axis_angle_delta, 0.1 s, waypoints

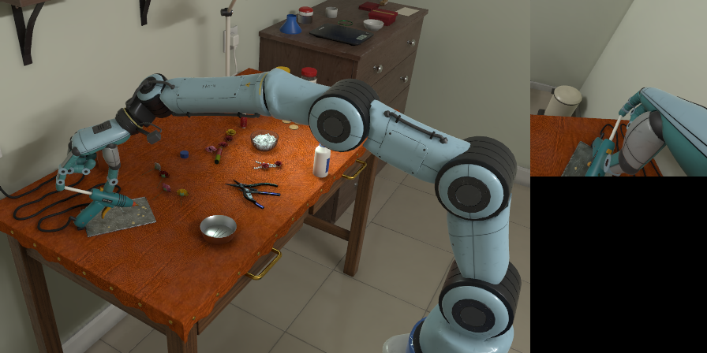R 696 724 113, -4 27 -96, -17 95 28, 55, tips 18 7 148, 18 108 149, 8 52 88, -12 48 79, -25 47 71. Camera -360 583 803, 81 -21 -54, -22 -97 4

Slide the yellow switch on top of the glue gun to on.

position: -0.1 0.0 -0.6; rotation: 0.89 0.42 0.18 0.4; gripper: 3.5; thumb: 0.2 3.7 -0.5; index: 0.3 -3.7 -0.4; middle: 0.0 0.0 -0.7; ring: 0.0 0.0 -0.5; little: 0.1 0.1 -0.5
